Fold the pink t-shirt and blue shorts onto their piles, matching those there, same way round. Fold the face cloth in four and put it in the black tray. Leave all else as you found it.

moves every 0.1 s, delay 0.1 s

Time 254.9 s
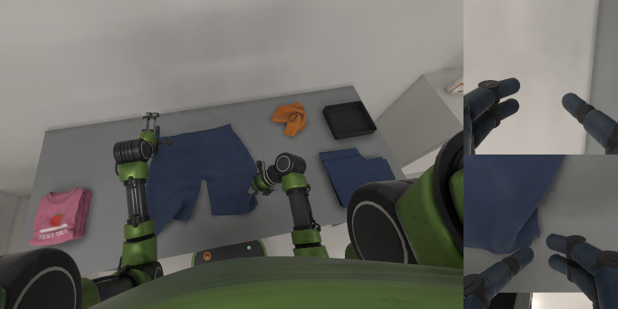C563 R529711314499600500596500527013t500484645i512514646m488515647e555651233 L429669369499529596498596471042t500530645i512471647m488471647e444654237

hold
R500503498500500499500t500501500i500499500m500499500 L508500499500507505500
R500506497t500503499m500498499 L516500499499513510500
R499509496t500501500i500501500m500499500 L522501499499518513500
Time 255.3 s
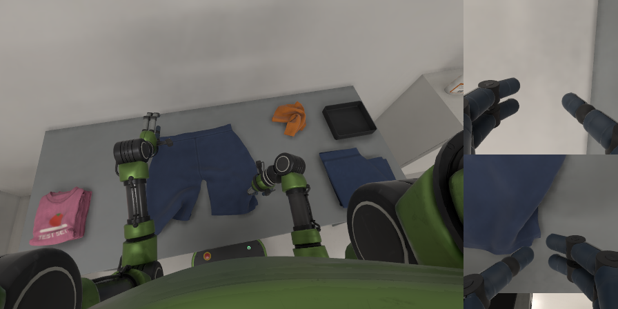C563 R529712314500600500596500527011t500485645i512513646m488514646e555651233 L431669369504530595491595471042t500530645i512471647m488471647e444654237

R498509496t500504499i500497499m500497499 L523502498499518514500
R497510496t500501500i500499500m500499500 L523503497499518514500
R497510496t500503499i500497499m500498499 L523504496499518514500
R498511496t500500501i500499501m500499501 L522504495498519514500
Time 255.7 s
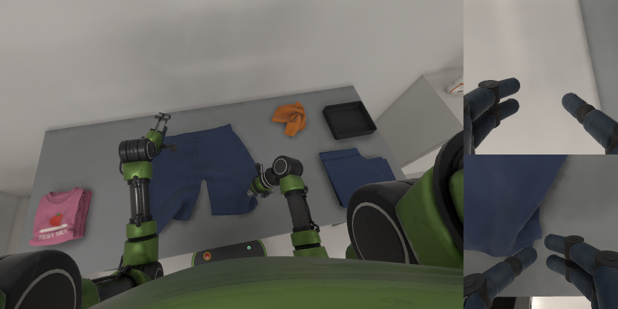C563 R528715313500600500596500527007t500488645i512512646m488512646e555650232 L438670369517532593472592473042t500530645i512471647m488471647e444654237

R498512496t500503499i500498499m500498499 L522505494498519514500
R498513496t500500501i500499501m500499501 L521505494498519514500
R498513497t500503499i500498499m500498499 L521506493498518514500
R498513497t500499501i500499501m500499501 L520506492498518514500
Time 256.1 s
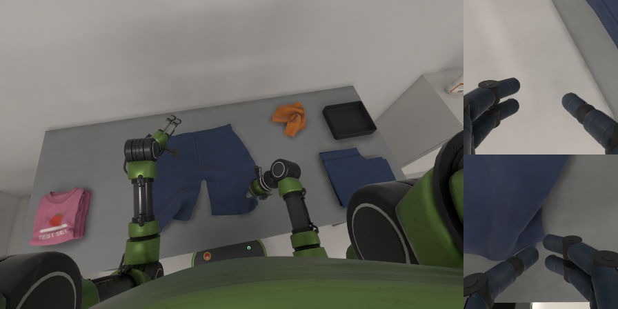C563 R527719312500600500596500527005t500489645i512511646m488511646e556650232 L446672367531539587452585480042t500530645i512471647m488471647e444654238

R498513497t500503499i500498499m500498499 L519507491498518514500t500499500i500501500m500501500
R498514497t500500501i500500501m500499501 L518507491498518514500
R498514497t500504499i500497499m500497499 L517507490498518514500
R498515498t500501501i500498501m500498501 L516507490498519514500
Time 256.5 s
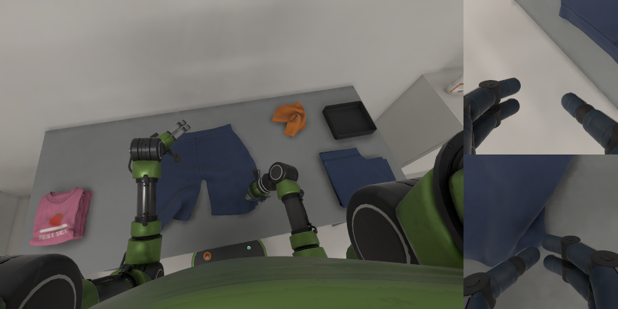C563 R527724311500600500596500527002t500491645i512510646m488509646e556650232 L453675364542547578435575490040t500529645i512472647m488472647e444654238

R498515498t500504500i500496500m500496500 L516508489498519514500
R498514498t500503501i500496501m500496501 L515508488498518514500
R499512498t500506497i500495498m500495498 L514509488498518514500
R499510498t500515492i500488494m500488494 L513509487498518514500
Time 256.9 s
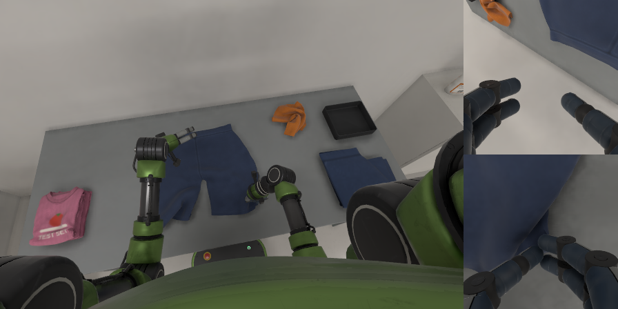C563 R526730311500600500596500527000t500494645i512506647m488506647e556651233 L459678360549556566422563504040t500529645i512472647m488472647e444654238

R499507499t500522487i500482491m500482491 L511509487497518514500
R499504499t500518490i500486493m500486493 L510508487497518514500
Rt500510495i500491496m500491496 L509508487497518514500
Rt500503499i500497499m500497499 L508508487497518514500
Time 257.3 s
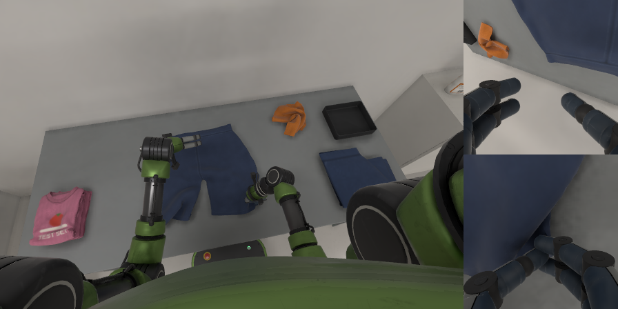C563 R526732311500600500596500527000t500499643i512503645m488503645e556651234 L463682355552568552415548522040t500529645i512472647m488472647e444654238

Rt500498501i500501501m500501501 L507508486497518514500
Ri500501500m500501500 L506508486497518514500
Rt500499500 L505508486497518514500t500499500i500501500m500501500
L504508486497518514500
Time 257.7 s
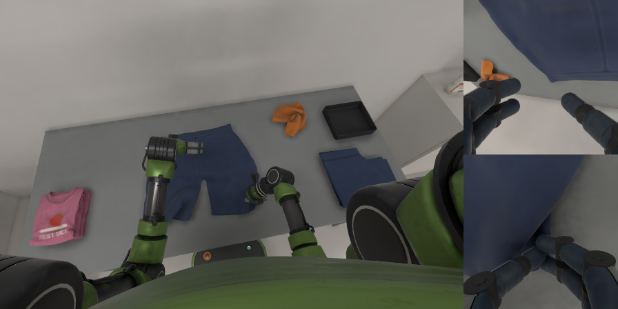C563 R526732311500600500596500527000t500496644i512504646m488504646e556651234 L465685351550577540414536537040t500529645i512472647m488472647e444654238

L502507487497518514500
Rt500501500 L501507487497518514500
Rm500499500 L500506487497518514500
Ri500499500 L500506487497518514500
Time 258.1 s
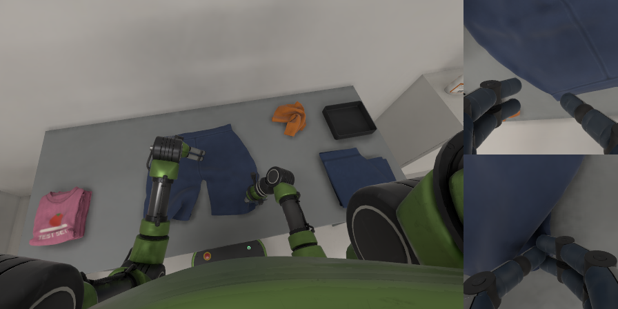C563 R526732311500600500596500527000t500496644i512505646m488505646e556651234 L465688347543586527419523554038t500528645i512473647m488473647e444654239

L499505488497517515500
L498505488497517515500
L497504489497517515500
L496503489496517514500
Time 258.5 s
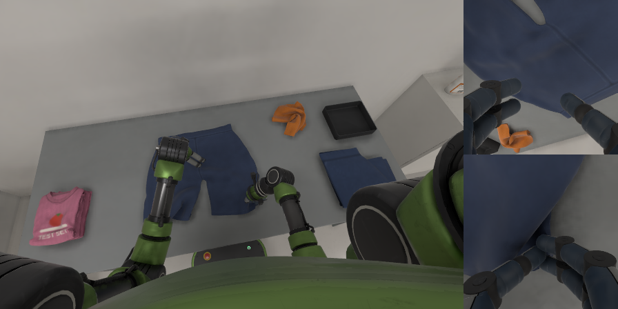C563 R526732311500600500596500527000t500496644i512505646m488505646e556651234 L465690342531594515429512570038t500528645i512473647m488473647e444654239

L495502490496517514500
L494502490496517515500
L494501491497517515500
L494501491497516514500
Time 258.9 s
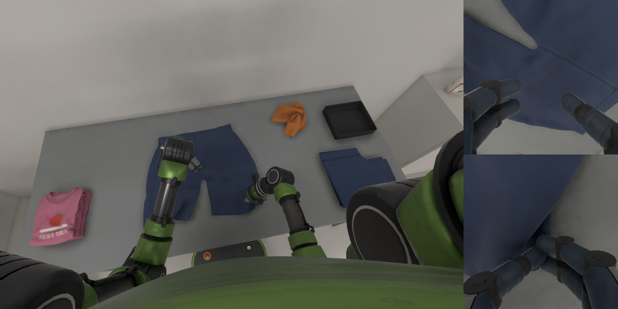C563 R526732311500600500596500527000t500496644i512505646m488505646e556651234 L462692339514599505446503584038t500528645i512473647m488473647e444654239

L494500493497515512500
L495499494497512510500
L497499496498509508500
L498499497
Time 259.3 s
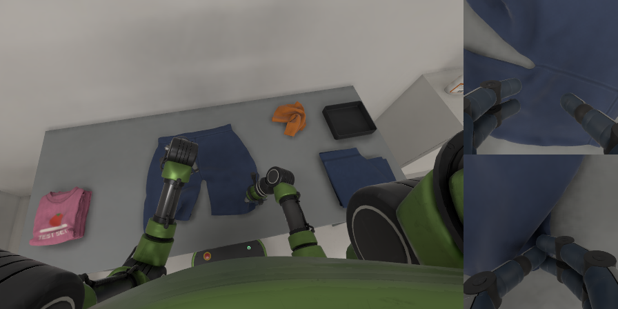C563 R526732311500600500596500527000t500496644i512505646m488505646e556651234 L460692337502600501459500591038t500528645i512473647m488473647e444654239

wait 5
L500500499
hold
hold
R500500499
Rm500498499
R500501499i500498499
hold
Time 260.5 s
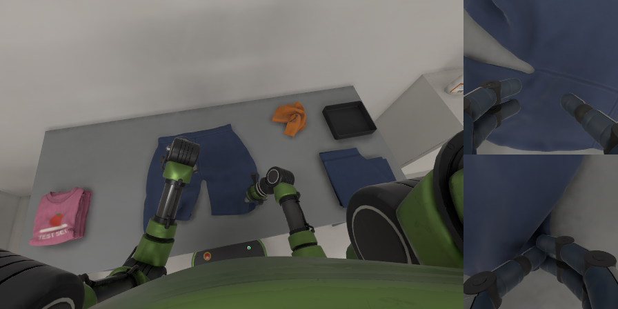C563 R526732311500600500596500527000t500496644i512505646m488504646e556651234 L460692337500600500461500592038t500528645i512473647m488473647e444654239

hold
R500500499
hold
R500501499
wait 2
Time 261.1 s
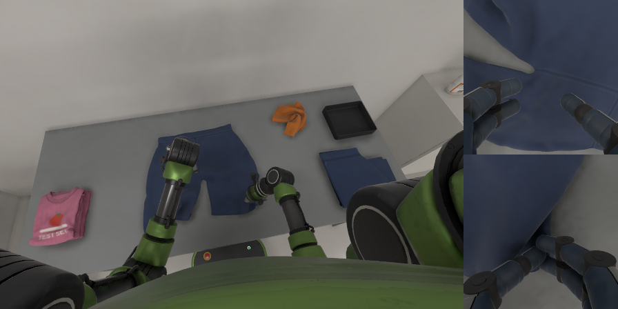C563 R526733311500600500596500527000t500496644i512504646m488504646e556651234 L460692337500600500461500592038t500528645i512473647m488473647e444654239

R502500498t500510495i500491496m500491496
R506500497t500520488i500484491m500484491
R509501495t500524484i500480489m500480489
R511500494t500522485
